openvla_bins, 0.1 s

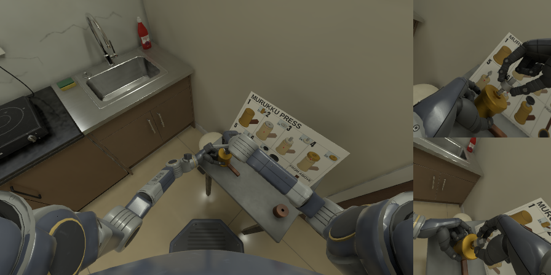R 87 48 718, -1 54 84, -4 -84 54, 18, tips 15 30 124, 24 64 125, 6 63 125, -10 43 56, -22 42 51. L 80 92 790, 95 28 12, -17 83 -53, 34, tips 16 -13 125, 15 -80 125, 6 -45 63, -10 -43 56, -22 -42 51. Base. Head 0 57. Camera 762, 0 -54 -84

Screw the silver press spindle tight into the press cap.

128 129 128 128 147 158 9 128 128 128 128 128 128 128 128 128 128 128 128 128 128 128 128 128 128 128 128 128 50 128 128 128 128 128 128 128 128 128 128 128 128 128 128 128 128 128 128 128 128
